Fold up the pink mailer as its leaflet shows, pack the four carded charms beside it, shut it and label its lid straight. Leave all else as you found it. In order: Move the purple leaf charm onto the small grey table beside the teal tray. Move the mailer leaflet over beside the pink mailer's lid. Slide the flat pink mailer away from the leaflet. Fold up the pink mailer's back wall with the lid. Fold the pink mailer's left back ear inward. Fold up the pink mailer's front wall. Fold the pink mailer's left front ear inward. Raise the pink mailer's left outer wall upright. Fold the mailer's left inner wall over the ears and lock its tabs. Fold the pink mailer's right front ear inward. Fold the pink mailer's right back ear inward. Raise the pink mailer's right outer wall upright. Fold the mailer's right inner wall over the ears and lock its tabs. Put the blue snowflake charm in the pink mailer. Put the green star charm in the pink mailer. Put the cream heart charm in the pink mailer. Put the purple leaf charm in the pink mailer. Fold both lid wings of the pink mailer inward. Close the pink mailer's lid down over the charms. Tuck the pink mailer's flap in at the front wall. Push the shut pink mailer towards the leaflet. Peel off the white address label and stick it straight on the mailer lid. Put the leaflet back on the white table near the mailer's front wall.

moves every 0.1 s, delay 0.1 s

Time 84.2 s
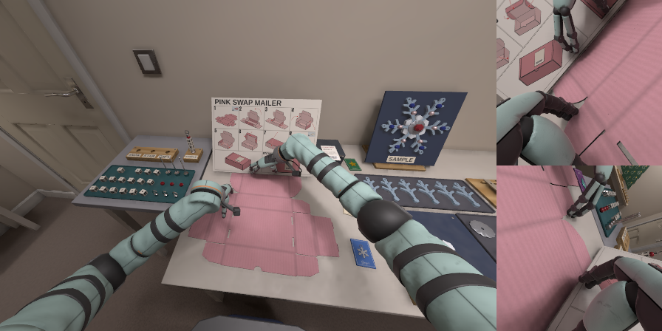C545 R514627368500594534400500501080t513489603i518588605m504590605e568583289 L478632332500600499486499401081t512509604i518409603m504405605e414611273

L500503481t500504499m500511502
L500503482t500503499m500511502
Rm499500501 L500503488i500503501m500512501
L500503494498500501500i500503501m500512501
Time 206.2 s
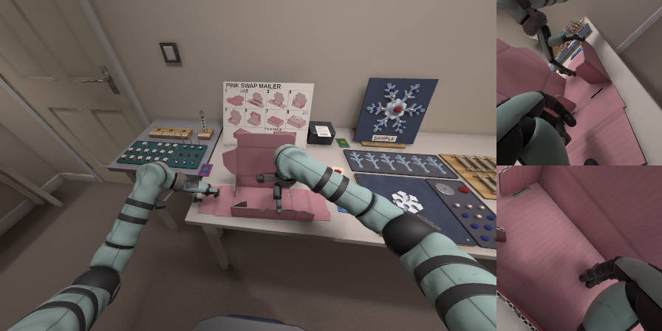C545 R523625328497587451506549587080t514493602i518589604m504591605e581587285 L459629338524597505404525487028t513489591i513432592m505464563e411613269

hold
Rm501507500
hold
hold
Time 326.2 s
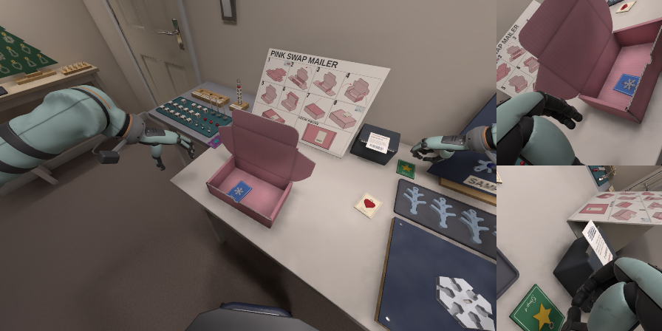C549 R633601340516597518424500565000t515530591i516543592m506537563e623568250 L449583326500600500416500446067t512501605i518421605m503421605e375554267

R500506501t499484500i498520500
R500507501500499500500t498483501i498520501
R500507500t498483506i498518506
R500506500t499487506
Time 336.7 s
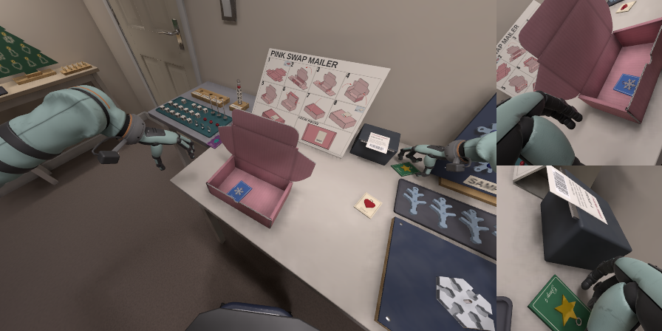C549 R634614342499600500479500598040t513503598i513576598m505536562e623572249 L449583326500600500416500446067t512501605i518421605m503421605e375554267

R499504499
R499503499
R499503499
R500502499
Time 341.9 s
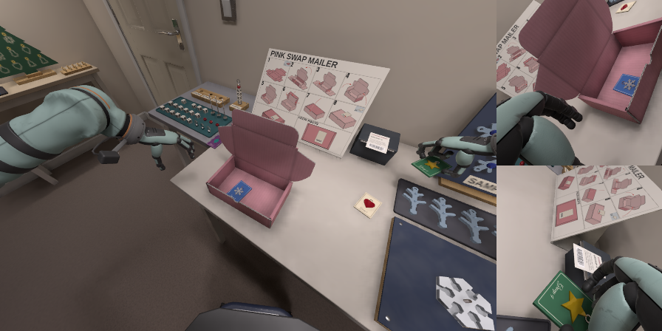C549 R618588320500600501462500593029t513511591i513567592m505538553e633555227 L449583326500600500416500446067t512501605i518421605m503421605e375554267

R467481480499490500500
R479485489499494501500
hold
R499499498500499501500
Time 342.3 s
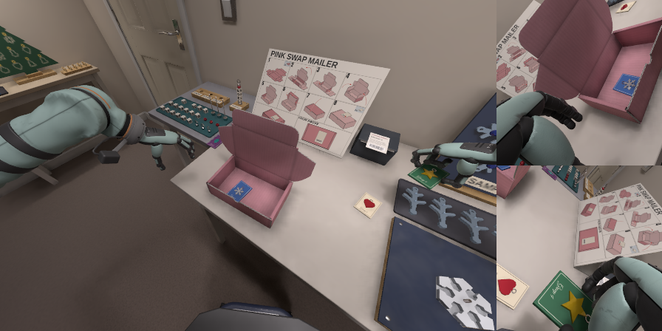C549 R606583311501600500450500587029t513511591i513567592m505538553e634549221 L449583326500600500416500446067t512501605i518421605m503421605e376554268

hold
hold
B500506494
B500518482
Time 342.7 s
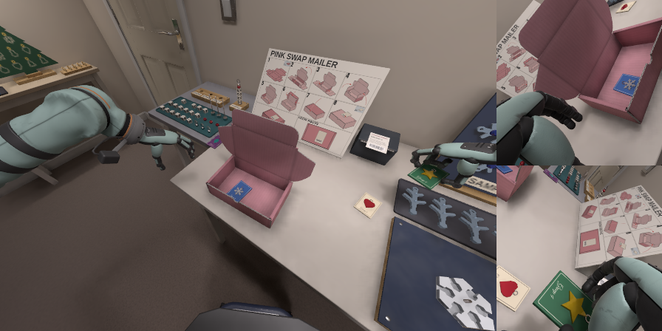C549 R605583311500600500450500586029t513511591i513567592m505538553e634549221 L449583326500600500416500446067t512501605i518421605m503421605e375554268

B501530470
Rt499506498i501492498 B502540460
B502550451
B503557443
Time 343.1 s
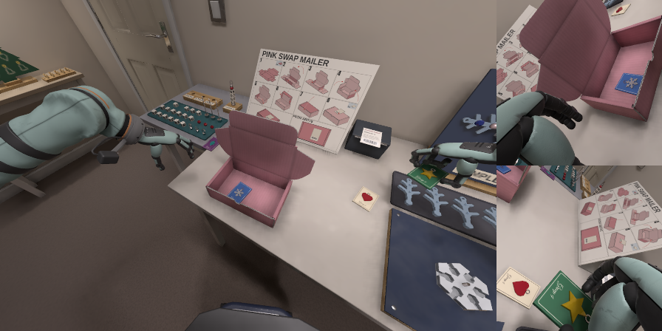C549 R605583311500600500450500586028t513511591i513567592m505538553e630549219 L449583327500600500416500446067t512501605i518421605m503421605e373554270

B504561439
B504563436
B504563437
B503560440
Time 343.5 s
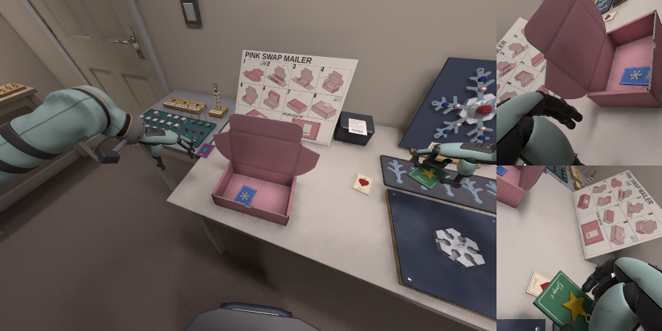C549 R605583311500600500450500586028t513512591i513568592m505538553e634549221 L449583327500600500416500446067t512501605i518421605m503421605e375554268

B503554445
B503546453
B502537463
B501526474
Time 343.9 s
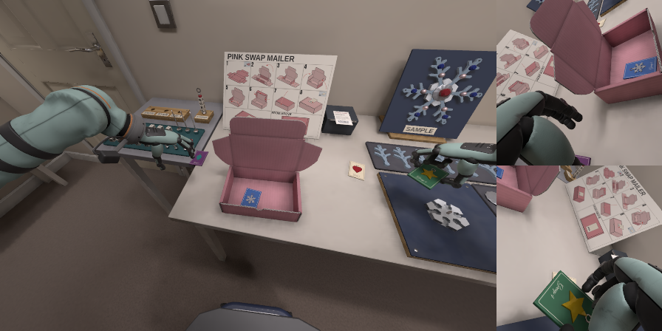C549 R606582311500600500450500586028t513512591i513568592m505538553e635549221 L450583327501600500416500446067t512501605i518421605m503421605e377554268

B500514486
hold
hold
R502499498
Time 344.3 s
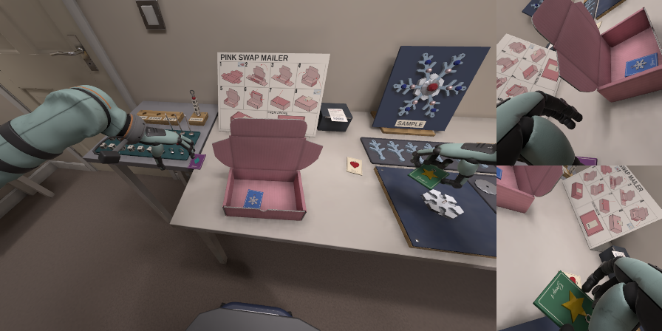C549 R606583311500600500450500586028t513512591i513568592m505538553e635549220 L450583326501600500416500446067t512501605i518421605m503421605e377554268

hold
hold
hold
Re499485500
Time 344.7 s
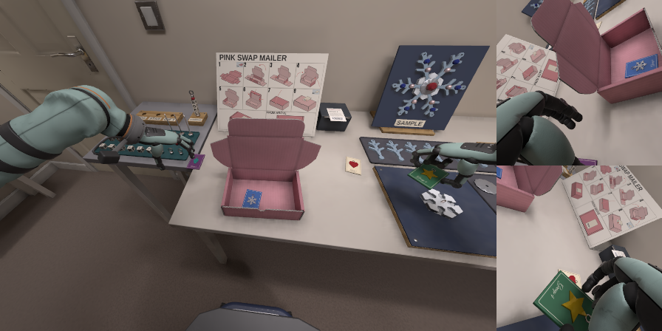C549 R605583311500600500450500586028t513512591i513568592m505538553e634549221 L449583326500600500416500446067t512501605i518421605m503421605e375554268

Re498470497
R500498498e496466498
Re494469502
Re495478502
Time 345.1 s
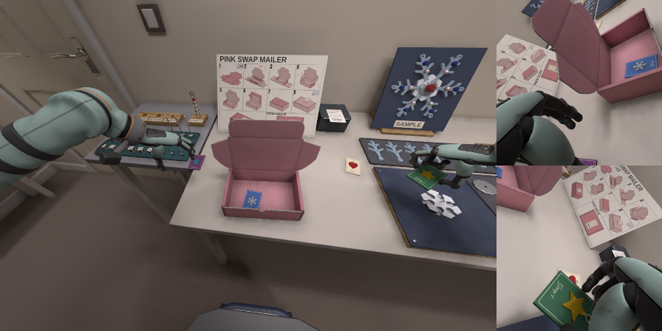C549 R605583311500600500450500586028t513512591i513568592m505538553e633539220 L449583327500600500416500446067t512501605i518421605m503421605e375555268

hold
hold
hold
hold
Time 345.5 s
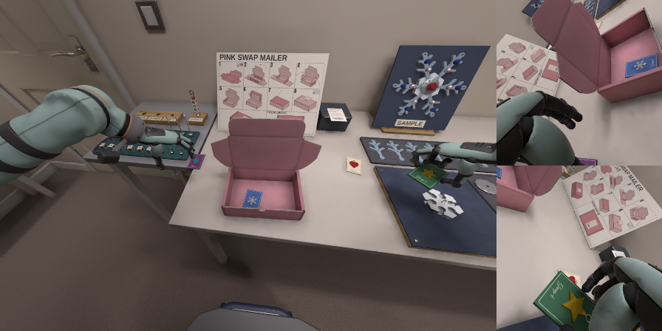C549 R605583311500600500450500586028t513512591i513568592m505538553e631532220 L449583326500600500416500446067t512501605i518421605m503421605e375554267

R496499498500499500500
R477501498500494500500
R457503498500488500500
R449504498500485500500
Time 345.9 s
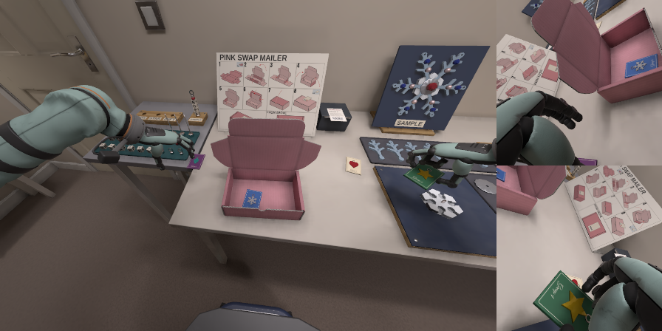C549 R601583311500600500446500584028t513512591i513568592m505538553e632535221 L449583326500600500416500446067t512501605i518421605m503421605e375554268

R447504498500485500500
R446505499500485500500
R446505499500485501500
R447504499500485501500
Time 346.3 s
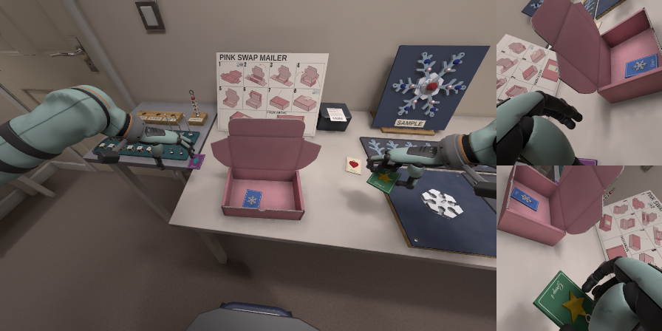C549 R578586311501600500429501570028t513512591i513568592m505538553e632549233 L449583326500600500416500446067t512501605i518421605m503421605e375554268

R447504499500485501500
R447505499500485501500
R447505499501485501500
R447504499501485500500
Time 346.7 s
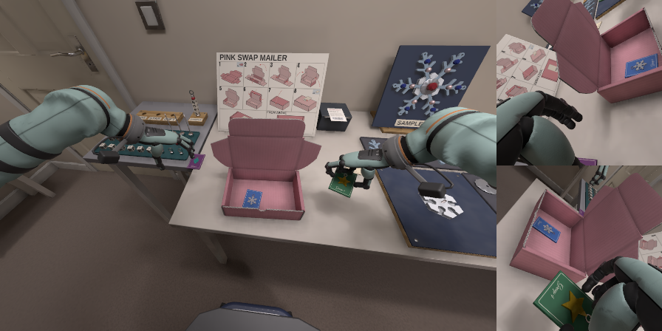C549 R554589311500600499415501552028t513512591i513568592m505538553e626559250 L449583326500600500416500446067t512501605i518421605m503421605e375554267

R448504498500485500500
R448505499500485501500
R449508499500486501500
R454517500500491501500
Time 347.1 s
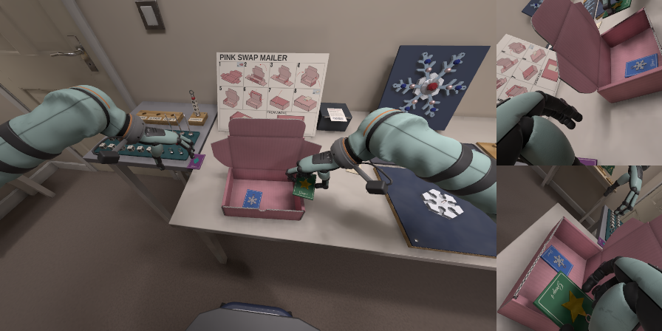C549 R531592311501600500405501531028t513512591i513568592m505538553e613566267 L449583326500600500416500446067t512501605i518421605m503421605e376554267

R462527500500495501500
R479533500e481530503
R494536499
R501534499
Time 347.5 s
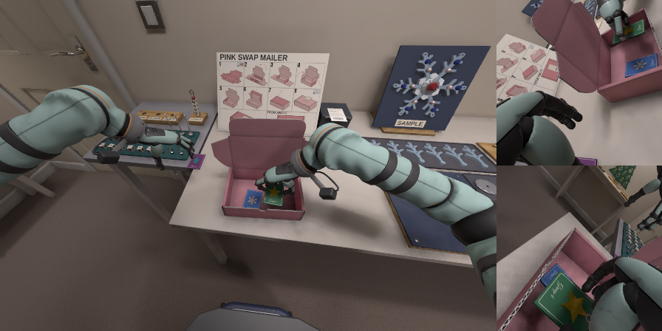C549 R515603311501600499402501521028t513512591i513568592m505538553e600575275 L449583326500600500416500446067t512501605i518421605m503421605e376554267

R502528499
R501518499501500500500
R501509499
R501503499
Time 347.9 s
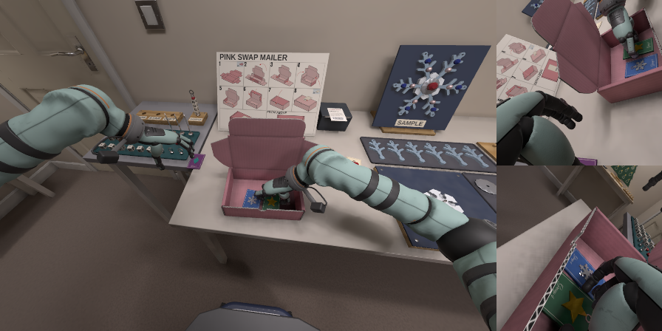C549 R514615311500600500402500521028t513512591i513568592m505538553e599583271 L449583326500600500416500446067t512501605i518421605m503421605e375554267

hold
hold
R501499499t499503499i501495499
R501498499t500499500i500499500
R501497499i500501500
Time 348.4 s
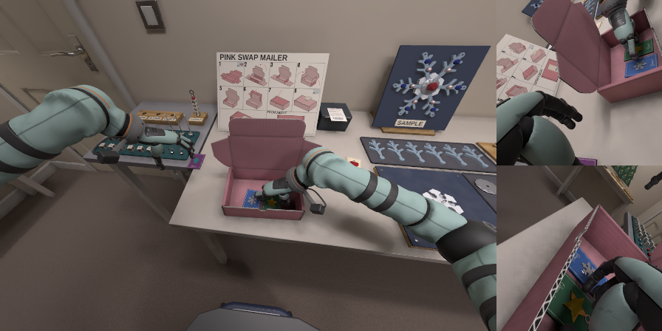C549 R515616311500600500402500521028t513512591i513568592m505538553e599584271 L449583326500600500416500446067t512501605i518421605m503421605e376554267

R500495499t499498500i499502500
R500494499t500497501i500503501
R501494499t500492506i500508507m500499504
R501493499i500506506m500499506
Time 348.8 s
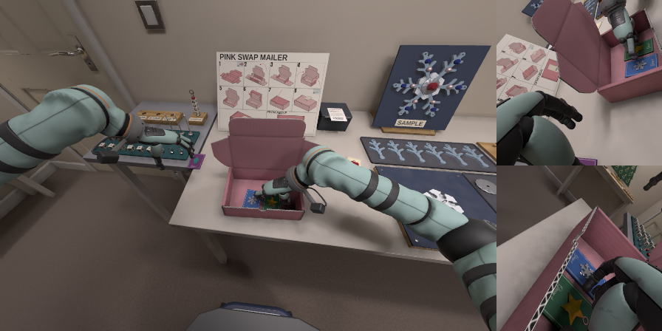C549 R515615311500600500402500521031t513510591i513569592m505538553e599583271 L449583326500600500416500446067t512501605i518421605m503421605e376554267

R500490499m500499507
R500478499m500500505
R500464499m500500504
R506457498
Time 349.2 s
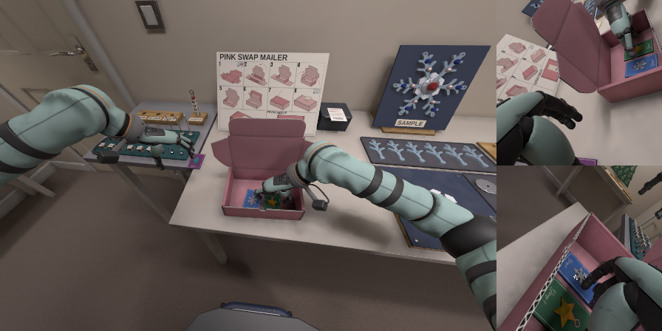C549 R515610311500600500402500521040t513503597i513575598m505536560e600579273 L449583326500600500416500446067t512501605i518421605m503421605e376554267

R515457498
R527463497
R537469496e524482485
R544474496e526485479
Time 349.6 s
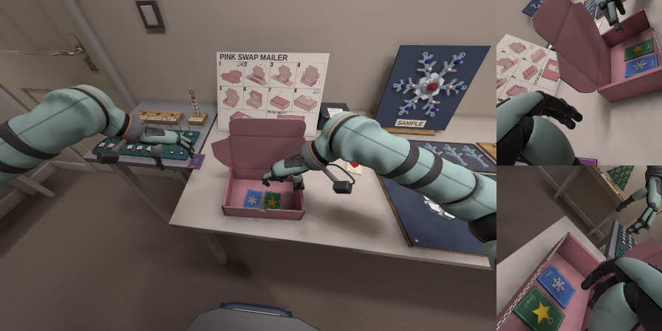C549 R521592310500600500402500521040t513503597i513575598m505536562e606567273 L449583326501600500416500446067t512501605i518421605m503421605e376554267

R543480496
R527489497
R509496499
hold
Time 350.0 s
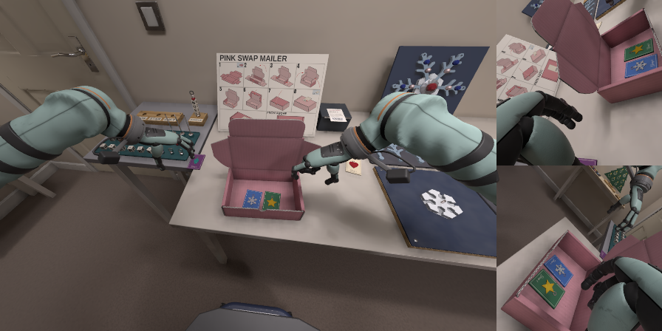C549 R537584309500600500402500521040t513503597i513575598m505536562e615562265 L449583326500600500416500446067t512501605i518421605m503421605e375554268

hold
hold
hold
R502499498
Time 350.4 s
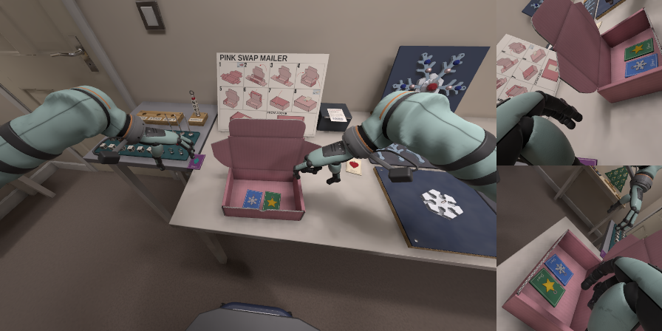C549 R537584309500600500402500521040t513503597i513575598m505536562e616562265 L449583326500600500416500446067t512501605i518421605m503421605e376554267

hold
hold
hold
R522503504500502500500
R544507510500503500500
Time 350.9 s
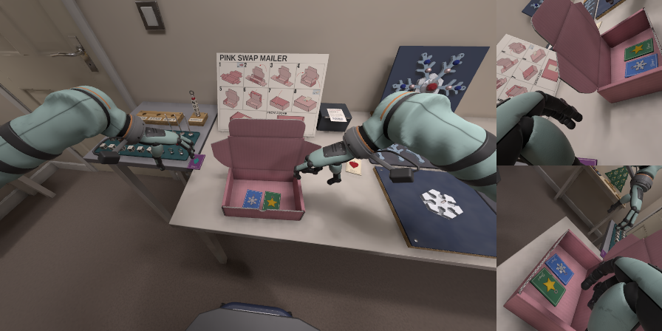C549 R539585310500600500402500521040t513503597i513575598m505536562e618562262 L449583326500600500416500446067t512501605i518421605m503421605e376554267

R551508513500504500500
R549507517500504500500
R545505524500504500500
R541502531500504499500
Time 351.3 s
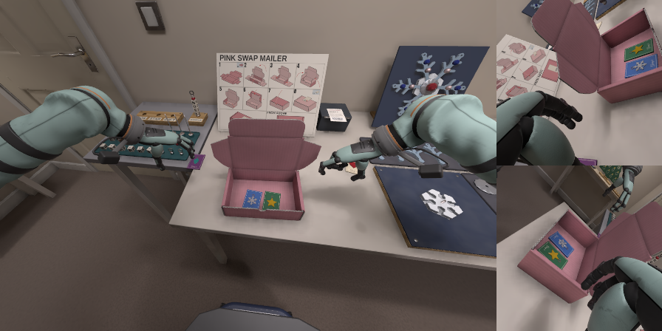C549 R557588316499600499404499526040t513503597i513575598m505536562e622562255 L449583326500600500416500446067t512501605i518421605m503421605e375554267

R538500535501504499500
R537498536501504499500
R537498537501504499500
R536500536501504499500
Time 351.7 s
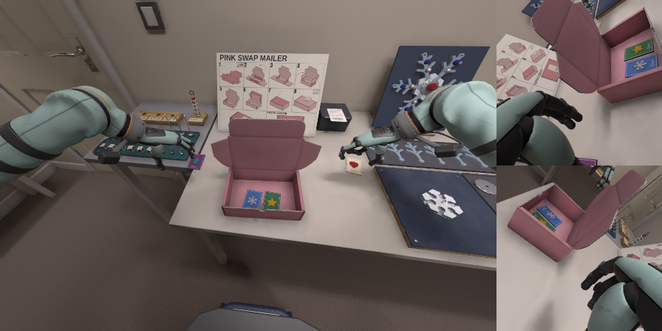C549 R575589330499600499405499532040t513503597i513575598m505536562e620561258 L449583326500600500416500446067t512501605i518421605m503421605e375554267

R532509533500504499500
R527521528500503499500
R515536516501502499500
R505543505
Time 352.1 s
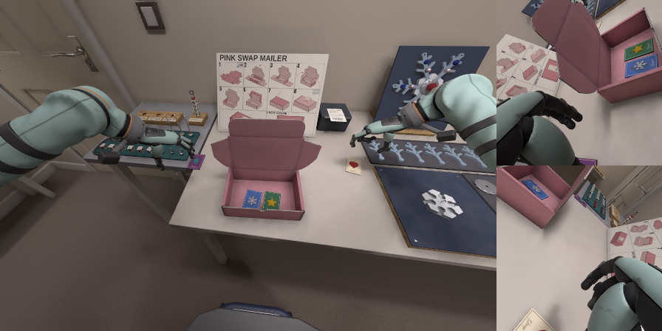C549 R590594345499600499407499537040t513503597i513575598m505536562e613562268 L449583326500600500416500446067t512501605i518421605m503421605e375554267

R501528500
R499508499
hold
hold
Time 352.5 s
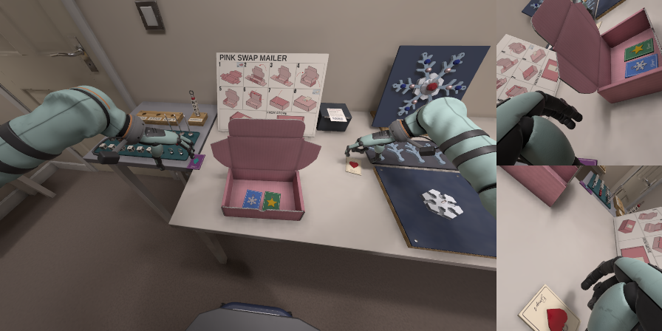C549 R591606347499600500407499538040t513503597i513575598m505536562e611568268 L449583326500600500416500446067t512501605i518421605m503421605e375554267

hold
hold
R499498499
hold
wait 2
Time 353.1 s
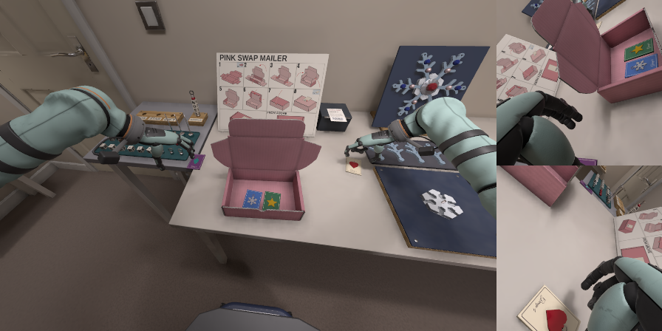C549 R591606347500600500407500538040t513503597i513575598m505536562e611568268 L449583326500600500416500446067t512501605i518421605m503421605e375554267

R500508499
R500517499
R501518500
R501516500
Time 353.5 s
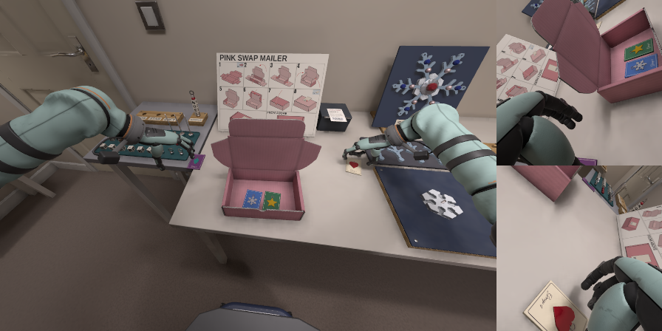C549 R591612347500600500407500538040t513503597i513575598m505536562e610570268 L449583326500600500416500446067t512501605i518421605m503421605e375554267

R500512499
R500508498
R500503498
hold
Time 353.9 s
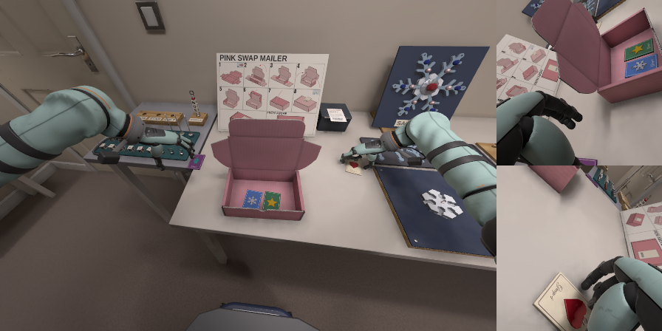C549 R591616347500600500407500538040t513503597i513575598m505536562e609572269 L449583326500600500416500446067t512501605i518421605m503421605e376554267

hold
R500503499t500503498i500497497
Rt500506494i500495494
R500503499i500495494
R500502499t500505496i500496496
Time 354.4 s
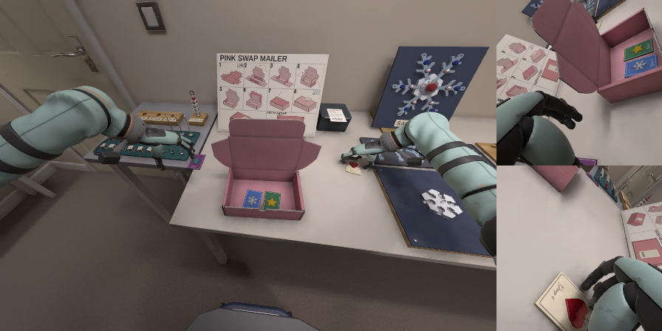C549 R591617347500600500407500538037t512505595i513572595m505536562e609573269 L449583326500600500416500446067t512501605i518421605m503421605e376554268

R500500499t501506498i501495499
hold
Rt501502500i500499500
Rt500501500i500498499
